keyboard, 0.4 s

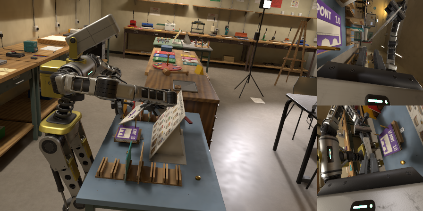R -28 486 1270, -56 49 67, 62 78 -6, 5. L -158 573 1413, 24 -3 -97, -12 -99 0, 22. Base. Camera 742, 3 35 94, 100 -10 0

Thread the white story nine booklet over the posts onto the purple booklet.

R> a5 r1 w11 i2 e3 j2 x5 L> d58 r36 s23 i2 e14 l22
